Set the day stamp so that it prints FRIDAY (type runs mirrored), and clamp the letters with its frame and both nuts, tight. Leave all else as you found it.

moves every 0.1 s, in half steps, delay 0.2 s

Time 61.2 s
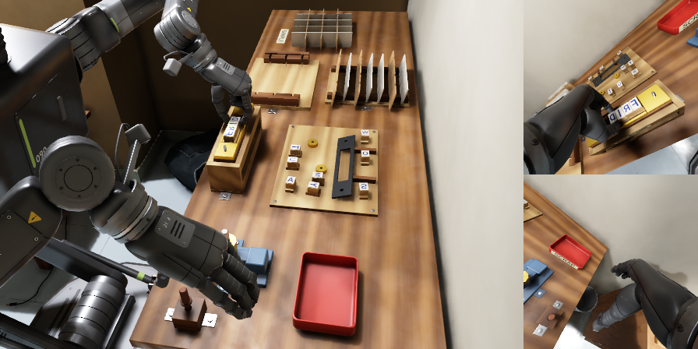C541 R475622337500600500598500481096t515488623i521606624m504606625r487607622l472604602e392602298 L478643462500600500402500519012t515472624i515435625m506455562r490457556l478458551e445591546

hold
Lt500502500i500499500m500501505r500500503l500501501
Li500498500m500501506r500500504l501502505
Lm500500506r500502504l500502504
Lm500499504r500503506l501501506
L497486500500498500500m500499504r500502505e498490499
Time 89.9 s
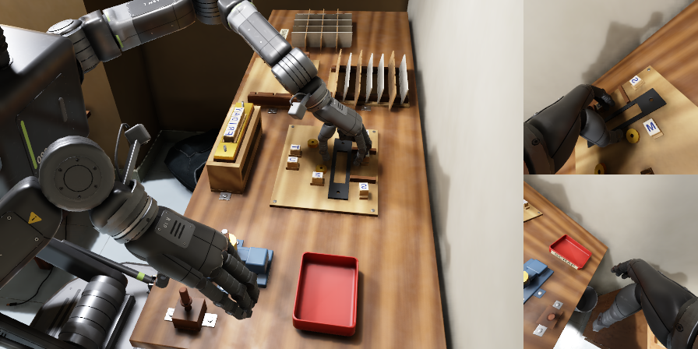C541 R475622337500600500598500481096t515488623i521606624m504606625r487607622l472604602e392603298 L535662446500600500402500519048t515485624i524421626m507422625r490460566l479461560e467594514

L499506502t500496500i500506500m500505500
L499502502t500496500i500506500m500505500
Lt500496500i500507500m500505500
Lt500499500i500502500m499500500
Lt500494499i499503499m500501499r500500499l500500499
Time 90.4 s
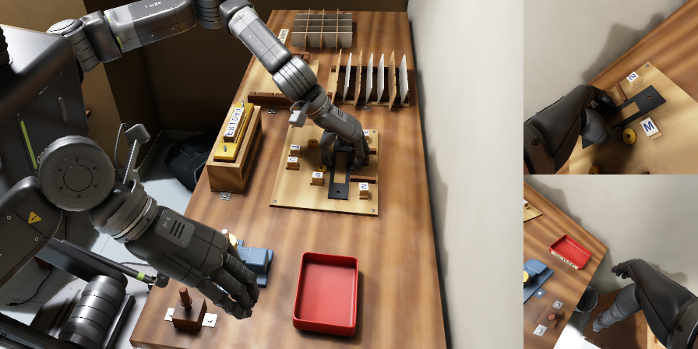C541 R475622337500600500598500481096t515488623i521606624m504606625r487607622l472604602e392603298 L535665445500600500402500519037t515481625i524429626m507429625r490460566l479461560e467596514

L497502503t500492498i499503499m500502499r500500497l501500498
Lt501490498i499505499m500504499l501500497
Lt501492499r500500497
Lr500500497l500500498
L497500503l500499498
L497498503
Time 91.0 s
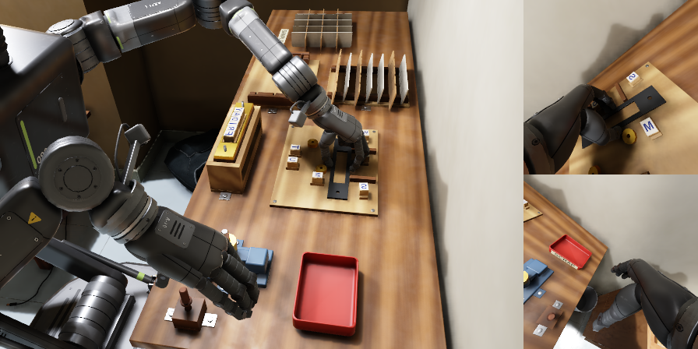C541 R475622337500600500598500481096t515488623i521606624m504606625r487607622l472604602e392603298 L535665445500600500402500519035t515479624i524429626m506429625r490460562l479461557e467596514

L497496503r499499499l500499499
L499494502
L499492502t500493499i500505499m500503500
L499490502t500494499i500504499m500503500r500499499l500500499
L499486502t500494499i500504499m500504499
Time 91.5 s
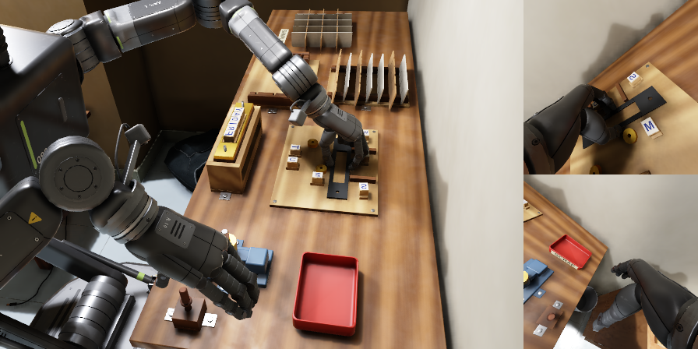C541 R475622337500600500598500481096t515488623i521606624m504606625r487607622l472604602e392603298 L535664446500600500402500519028t515475624i523432625m506431625r490459560l479460555e467595514

L499484502t501493498r500499498l500499498
L499488502t501491498i499504499m500505498r500499498
L499492502r500499498l501499498
Lr500499498l500499498
Li500504499
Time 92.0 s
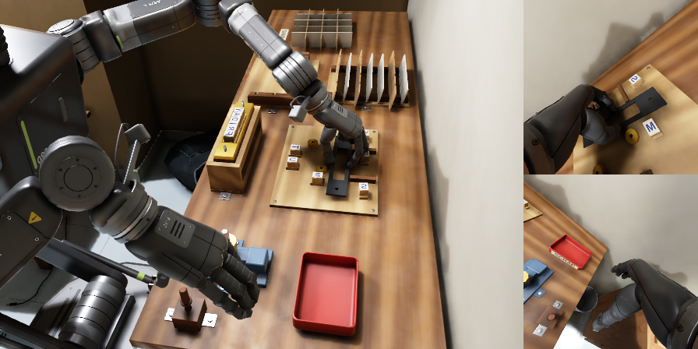C541 R475622337500600500598500481096t515488623i521606624m504606625r487607622l472604602e392603298 L535662446500600500402500519026t515474624i523434625m506432625r490458558l478459553e467595514

hold
L497494500e500494497
L497478500e498482496
L497460500
L495448503
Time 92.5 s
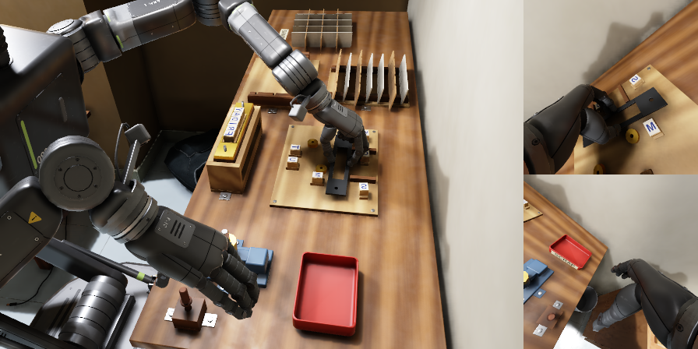C541 R475622337500600500598500481096t515488623i521606624m504606625r487607622l472604602e392603298 L535660446500600500402500519026t515475624i524435625m507432625r490457556l478458551e466593514

L488446506
L474452507
L458460510
L449468513
L446472513
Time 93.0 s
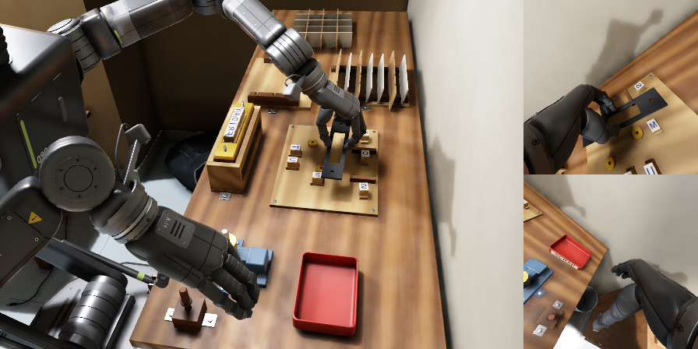C541 R475622337500600500598500481096t515488623i521606624m504606625r487607622l472604602e392602298 L532650446500600500402500519026t515475624i524435625m507432625r490457556l478458551e465588516

L446474513500498500500e480478528
L447472514
L446472513
L446474513
L447472511
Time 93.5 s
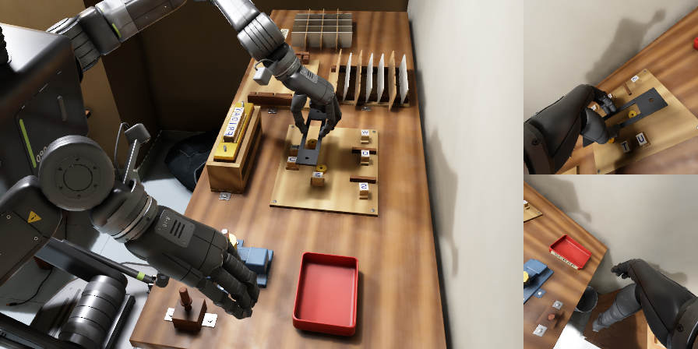C541 R475622337500600500598500481096t515488623i521606624m504606625r487607622l472604602e392602298 L517642450500600500402501518026t515475624i524435625m507432625r490457556l478458551e458583526

L449474513
L446474513
L446476513e478486521
L443478513e478484518
L443484513502498501500
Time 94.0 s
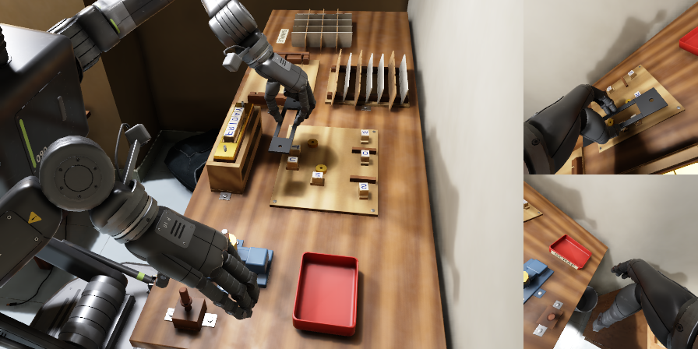C541 R475622337500600500598500481096t515488623i521606624m504606625r487607622l472604602e392602298 L504636453501600500402501518026t515475624i524435625m507432625r490457556l478458551e453580533

L442488515
L442494515
L440498514
L442498512
L442498512
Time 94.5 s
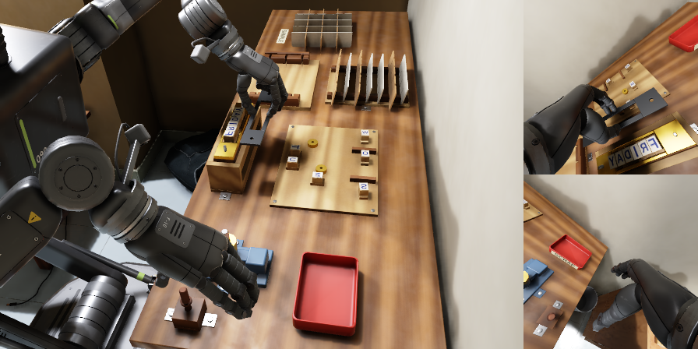C541 R475622337500600500598500481096t515488623i521606624m504606625r487607622l472604602e392602298 L490634456500600500402500517026t515475624i524435625m507432625r490457556l478458551e448579538

L443498513e479496519
L456502510499500502500e483494512
L471506507e491500508
L486506504
L493504502
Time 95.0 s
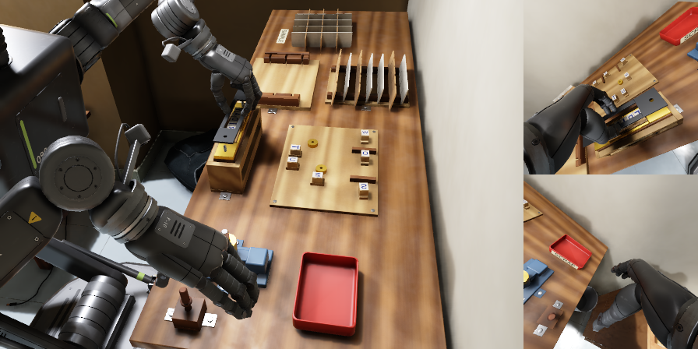C541 R475622337500600500598500481096t515488623i521606624m504606625r487607622l472604602e392603298 L478634459500600500401500517026t515475624i524435625m507432625r490457556l478458551e443579542

hold
hold
L499498502
hold
hold
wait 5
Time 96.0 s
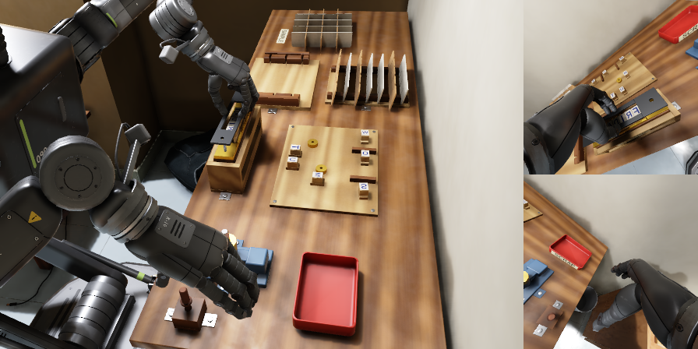C541 R475622337500600500598500481096t515488623i521606624m504606625r487607622l472604602e392602298 L478635459500600500402500517026t515475624i524435625m507432625r490457556l478458551e443580543

L497500500500498500500
L497504500500496500500
L497506500500496500500
L499508502500496500500
L499510502
L497512500
L497510500
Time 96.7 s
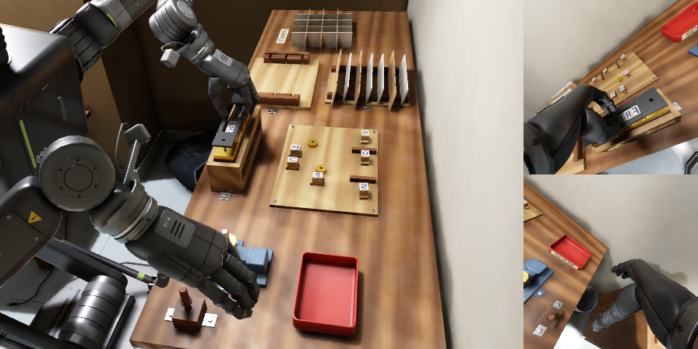C541 R475622337500600500598500481096t515488623i521606624m504606625r487607622l472604602e392602298 L478637459499600500401499514026t515475624i524435625m507432625r490457556l478458551e444580542

L497508500
L499504502
hold
hold
hold
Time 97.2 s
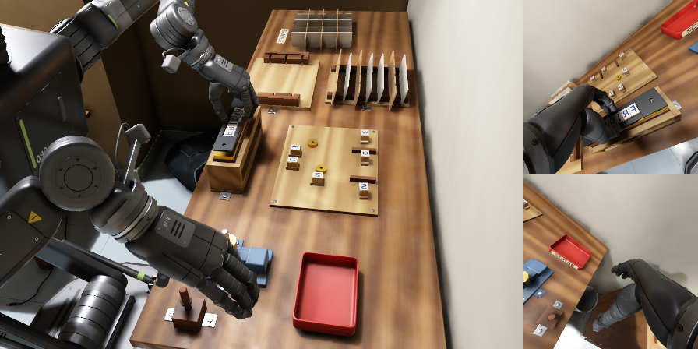C541 R475622337500600500598500481096t515488623i521606624m504606625r487607622l472604602e392602298 L478640459499600500401499514026t515475624i524435625m507432625r490457556l478458551e445581542

L497504500
L497508500
L499512502
L499510502
hold
hold
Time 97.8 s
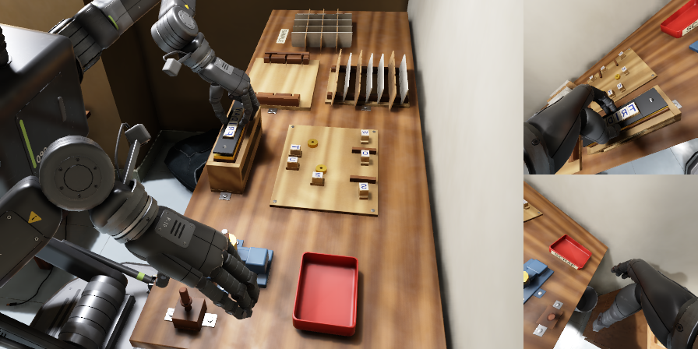C541 R475622337500600500598500481096t515488623i521606624m504606625r487607622l472604602e392602298 L478642459499600500401499514026t515475624i524435625m507432625r490457556l478458551e446582542

hold
Lt501493499i500502500m499503499
Lt501501500i500495501m500497500r500500503l501502503
Lt500509500i500488500m500490500r500503505l501502506
Lt500513500i500486500m500489500r500502509l501502507
hold
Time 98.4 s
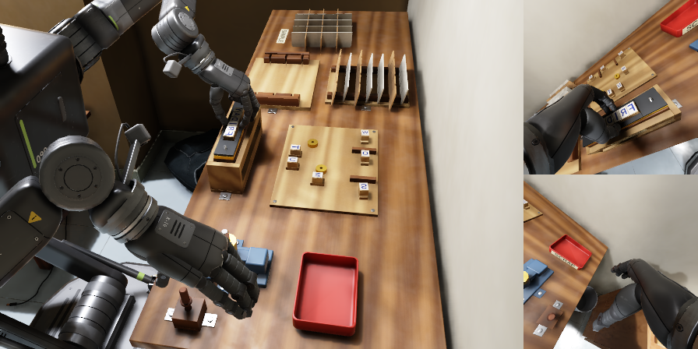C541 R475622337500600500598500481096t515488623i521606624m504606625r487607622l472604602e392602298 L477642459499600500401499514031t515476624i524430625m506428625r490458559l478460554e446582542

Lr500500504l500501503
hold
hold
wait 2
L499486502
L499466502
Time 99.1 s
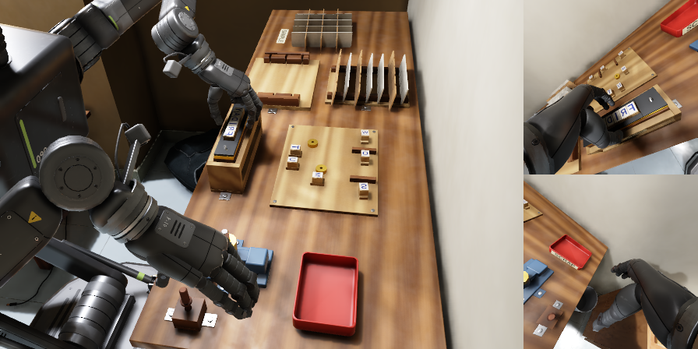C541 R475622337500600500598500481096t515488623i521606624m504606625r487607622l472604602e392602298 L477642459499600500401499514052t515487624i524420625m506420625r490460566l478461559e446582542

L519456505t500494500i500505500m500505500
L557464512e493492502
L592478520i500505500
L611490525t500496500i500505500m500505500
L614502525t500497500i500504500
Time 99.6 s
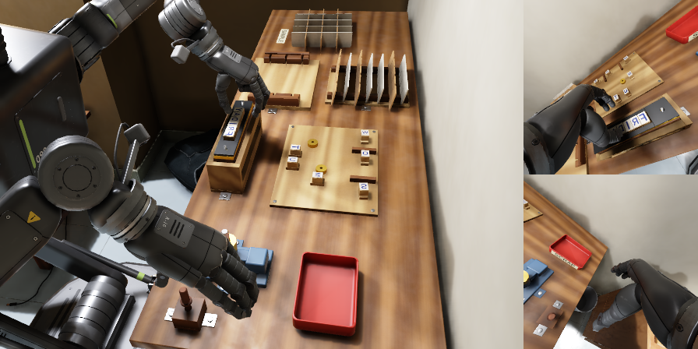C541 R475622337500600500598500481096t515488623i521606624m504606625r487607622l472604602e392602298 L488635461499600500401499514042t515482624i524425625m506425625r490460566l478461559e444580542

L614510525t500497500i500503500e520510485
L605530523t500499500i500501500m500501500e522510482
L593554521500498497500t500495500i500502500m500502500r500500499l501500499
L570576515t500501500i500499500m500500501r500500501l501500500
L544590512t500496500i500502500m500502500r500500499
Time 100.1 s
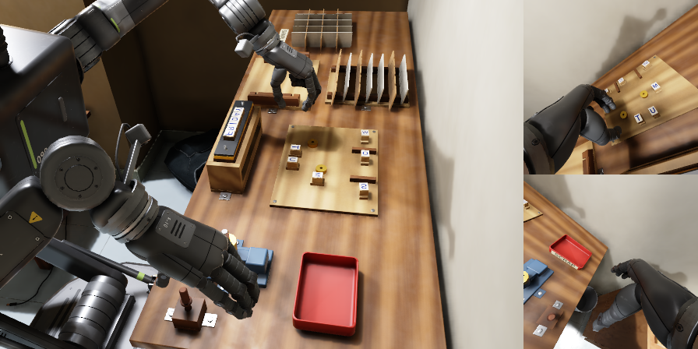C541 R475622337500600500598500481096t515488623i521606624m504606625r487607622l472604602e392603298 L515640466499600500401499514034t515478624i524429625m506429625r490460566l478461559e450584538

L519580505t500501500i500499500m500499500r500500501l500500501
L503554503m500500499
L497526500t500501500i500499500m500499500
L497510500
hold
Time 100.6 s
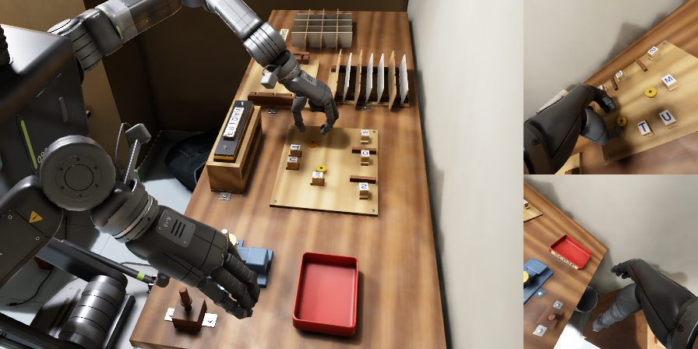C541 R475622338500600500598500481096t515488623i521606624m504606625r487607622l472604602e392603298 L521657468500600500401500514033t515477624i524429625m506429625r490460566l479461560e454592536

L500500500
L499500502
hold
hold
hold
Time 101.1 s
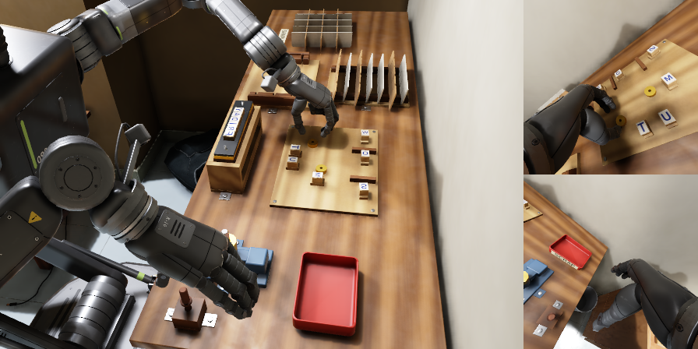C541 R475622337500600500598500481096t515488623i521606624m504606625r487607622l472604602e392603298 L521657468500600500401500514034t515477624i524429625m506429625r490460566l479461560e454592536

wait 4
L498508499
L498520499
L498530499e508504491
L500530500t500498500i500502500m500503500e506504492
L500522500t500496500i500504500m500505500e504510498
L496518502t500496500i500504500m500505500e504512498
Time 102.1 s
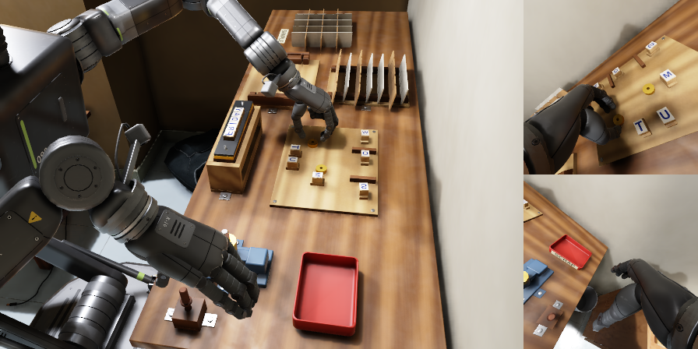C541 R475622337500600500598500481096t515488623i521606624m504606625r487607622l472604602e392602298 L521661468499600500401500513034t515477624i524429625m506429625r490460566l479461560e454593536

L499506502t500496500i500504500m500505500
Lt500496500i500504500m500505500
Lt500496500i500504500m500505500
Lt500496500i500504500m500505500
Lt500495500i500505500m500505500
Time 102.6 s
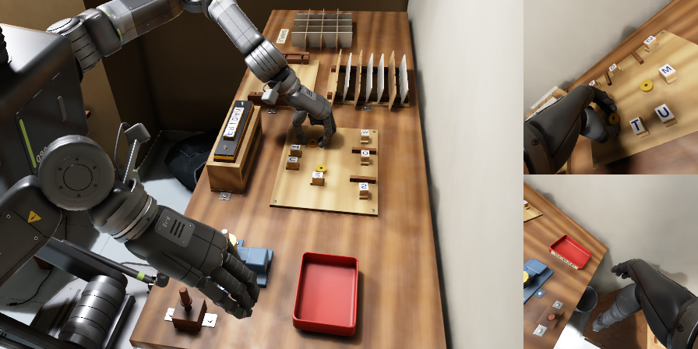C541 R475622337500600500598500481096t515488623i521606624m504606625r487607622l472604602e392602298 L521665468500600500401500514024t515474624i524434625m506436625r490460566l479461560e455594535

Lt500499500i500505500m500500499
L499502502i500505500m500499500
Lt500494499i500501500m500503499
Lt501489498i499502499m500505499r500500498l500499499
Lt501485496i499504498m500507498r500500497l501500497
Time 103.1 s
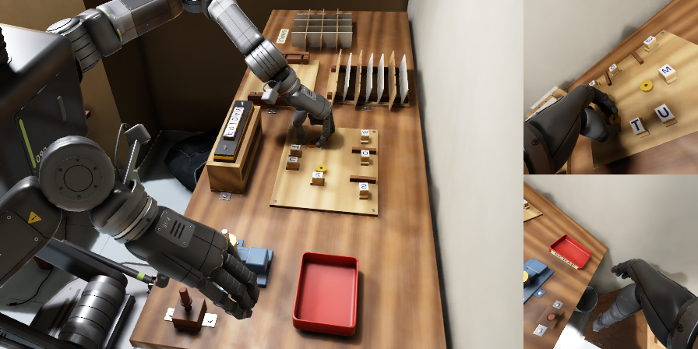C541 R475622337500600500598500481096t515488623i521606624m504606625r487607622l472604602e392602298 L522665468500600500401500514020t515474625i524440626m506439625r490460566l479461560e455594535

Lt501485496i499505498
L499490502i499506498r500500497l501500497
L499470502m499507497r500500497l501500497
L499446502501484498500
L496430502500458500500r500500497l500500498
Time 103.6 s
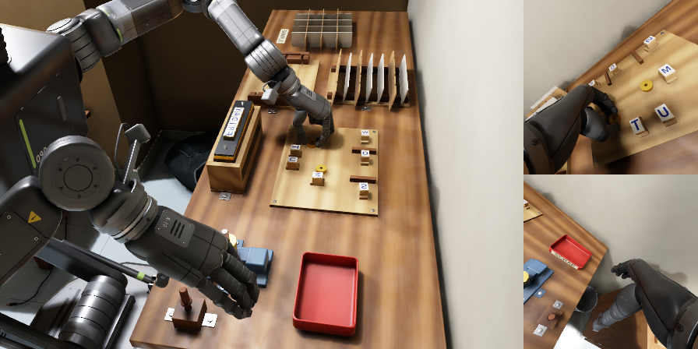C541 R475622337500600500598500481096t515488623i521606624m504606625r487607622l472604602e392602298 L521664468499600500401499514017t515471624i524440625m506440626r490460563l479461556e455593535

L492422501500436500500e515456466
L489422501500428500500r500499497l500500498e515454459
L482422503501426498500e515454456
L474428507500428500500e512456456
L463432511502428501500r499499498l500499499e510456456
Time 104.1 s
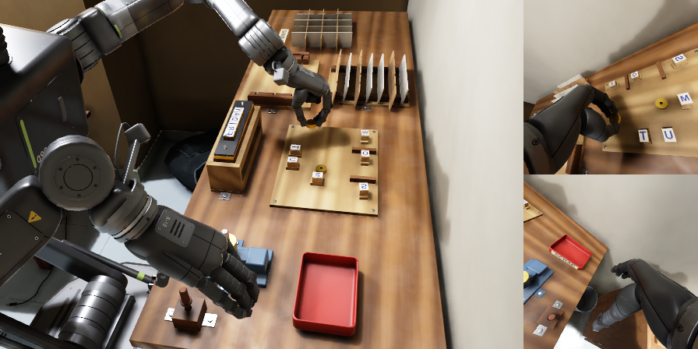C541 R475622337500600500598500481096t515488623i521606624m504606625r487607622l472604602e392603298 L520647468500600499405500470016t515471624i524440625m506440625r491459559l479461553e457584528

L455438515502428501500e505462465
L444450519502426501500e501464470
L435464520500428500500e495458471
L430478520502428501500r500498499l500499499e487446472
L427488523500428503500e483444473
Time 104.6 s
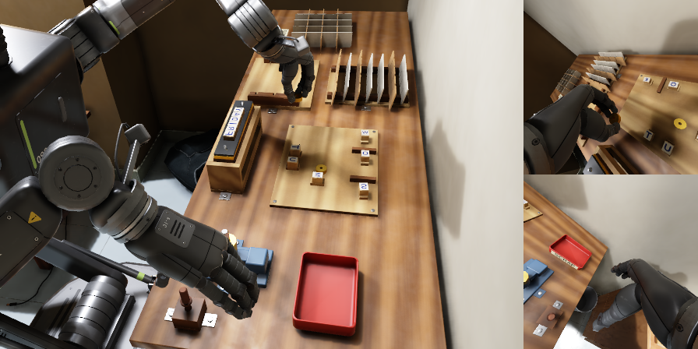C541 R475622337500600500598500481096t515488623i521606624m504606625r487607622l472604602e392603298 L510632472500600500440500420016t515471624i524440625m506440625r490458557l479460552e457574521

L426494525500426503500e484454479
L424496524499426502500e483462486
L426500522500428500500e483470492
L427500523502428501500e482476501
L440504521500442503500e483480502
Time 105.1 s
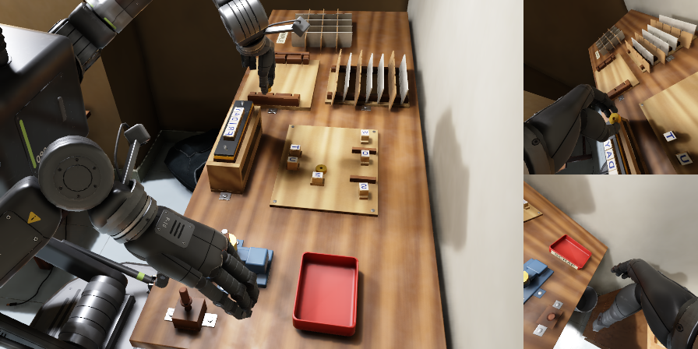C541 R475622337500600500598500481096t515488623i521606624m504606625r487607622l472604602e392602298 L492630477501600500499500400016t515471624i524440625m506440625r490457556l478459551e453562517

L460508514499466502500e487486503
L478508508499486502500e493488499
L489508504e497492495
Le498492490
hold
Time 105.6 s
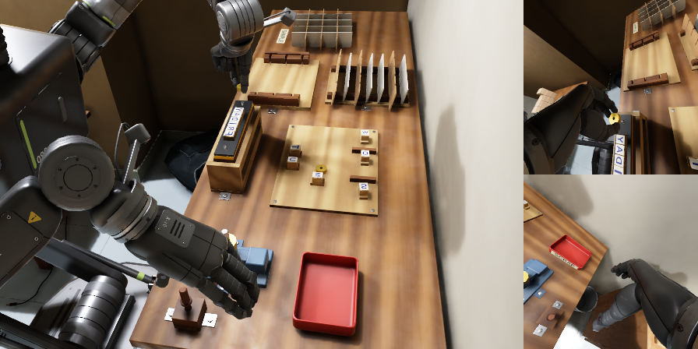C541 R475622337500600500598500481096t515488623i521606624m504606625r487607622l472604602e392602298 L481632480500600500532500405016t515471624i524440625m506440625r490457556l478459551e450559517

hold
L499498502
hold
hold
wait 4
L497506503
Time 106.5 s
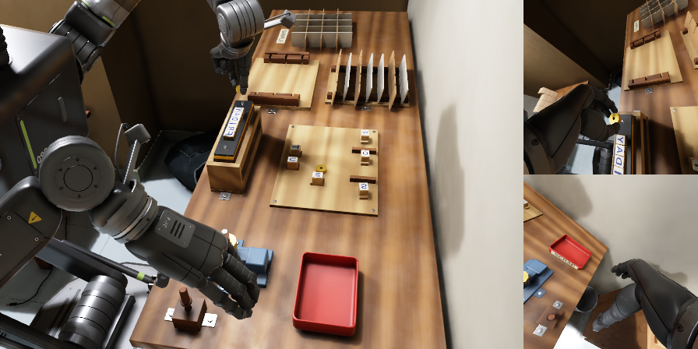C541 R475622337500600500598500481096t515488623i521606624m504606625r487607622l472604602e392603298 L481632480500600500532500405016t515471624i524440625m506440625r490457556l478459551e449558516

L497514503
L497524503
L499528502e506500489
L497526503e503494487
L499518502e502494488
L499510502e502498494
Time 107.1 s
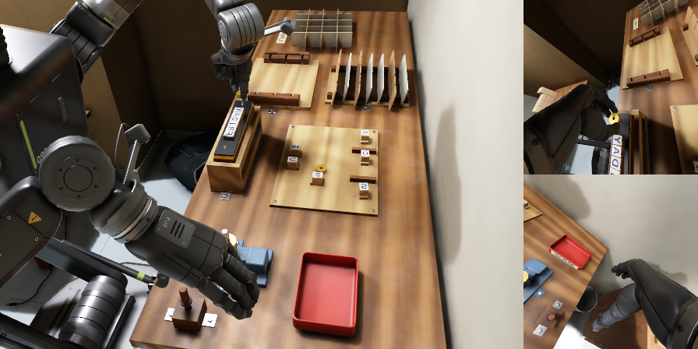C541 R475622337500600500598500481096t515488623i521606624m504606625r487607622l472604602e392602298 L481638481500600500532500405016t515471624i524440625m506440625r490457556l478459551e450559515

L499506502e502500494
L499504502e501498496
L499504502e501500496
L499504502e501500496
Lt500488497l500499500e501500498
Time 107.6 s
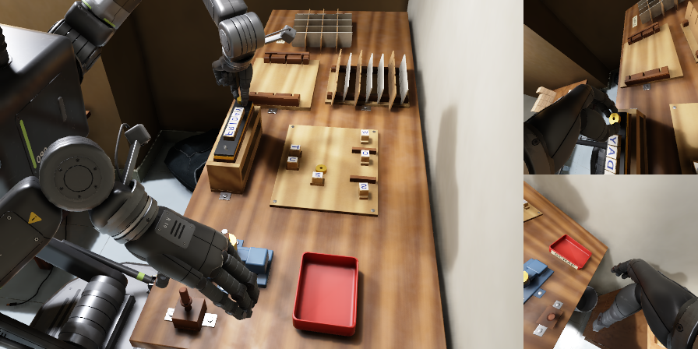C541 R475622337500600500598500481096t515488623i521606624m504606625r487607622l472604602e392602298 L481640481500600500532500405016t515471624i524440625m506440625r490457556l478459551e451558514

hold
L499500502
hold
hold
L499500502500546500500t500486496i498507497m500507497
